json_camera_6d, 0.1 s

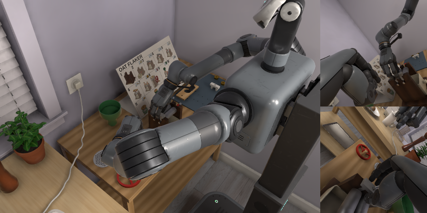R -1 30 1300, -17 64 75, -61 53 -59, 27, tips 17 25 124, 25 69 125, 6 68 124, -13 40 67. L -82 83 1109, 17 12 98, -19 98 -9, 0, tips 23 -44 80, 24 -48 124, 6 -44 75, -13 -40 67. Base. Camera 1090, 0 -72 -69
{"right": {"position": [-0.001, 0.030, 1.300], "rotation": [0.776, 0.555, -0.300, -0.609, 0.534, -0.587], "gripper": 0.027, "thumb": [0.017, 0.025, 0.124], "index": [0.025, 0.069, 0.125], "middle": [0.006, 0.068, 0.124], "ring": [-0.013, 0.040, 0.067]}, "left": {"position": [-0.082, 0.083, 1.109], "rotation": [0.968, 0.168, -0.188, -0.187, 0.978, -0.088], "gripper": 0.000, "thumb": [0.023, -0.044, 0.080], "index": [0.024, -0.048, 0.124], "middle": [0.006, -0.044, 0.075], "ring": [-0.013, -0.040, 0.067]}, "base": [0.000, 0.000, 0.000]}

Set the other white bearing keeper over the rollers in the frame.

{"right": {"position": [-0.002, 0.010, 1.280], "rotation": [0.776, 0.555, -0.300, -0.609, 0.534, -0.586], "gripper": 0.028, "thumb": [0.017, 0.025, 0.124], "index": [0.025, 0.069, 0.125], "middle": [0.006, 0.068, 0.124], "ring": [-0.013, 0.040, 0.067]}, "left": {"position": [-0.082, 0.083, 1.109], "rotation": [0.968, 0.168, -0.188, -0.187, 0.978, -0.088], "gripper": 0.000, "thumb": [0.023, -0.045, 0.080], "index": [0.024, -0.047, 0.124], "middle": [0.006, -0.043, 0.075], "ring": [-0.013, -0.040, 0.066]}, "base": [0.000, 0.000, 0.000]}
